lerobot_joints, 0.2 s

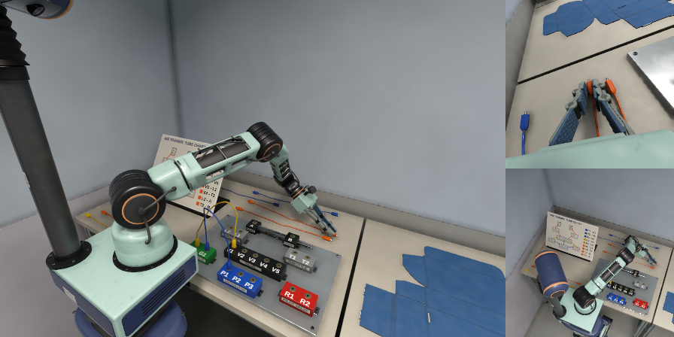R joints 27 73 28 71 -92 76 -44, 595 -339 22, -8 -81 -59, -100 10 0, 14. Torso joints 410. Base. Camera -251 -463 617, 80 46 -39, 51 -86 2
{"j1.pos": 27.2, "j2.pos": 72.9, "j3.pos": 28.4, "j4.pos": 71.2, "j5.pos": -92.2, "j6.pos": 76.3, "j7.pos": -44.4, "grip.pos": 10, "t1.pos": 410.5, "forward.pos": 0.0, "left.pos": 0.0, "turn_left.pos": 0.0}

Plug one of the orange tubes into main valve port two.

{"j1.pos": 27.5, "j2.pos": 71.2, "j3.pos": 28.7, "j4.pos": 72.2, "j5.pos": -91.4, "j6.pos": 76.6, "j7.pos": -45.1, "grip.pos": 5, "t1.pos": 410.4, "forward.pos": -0.1, "left.pos": 0.1, "turn_left.pos": 0.0}
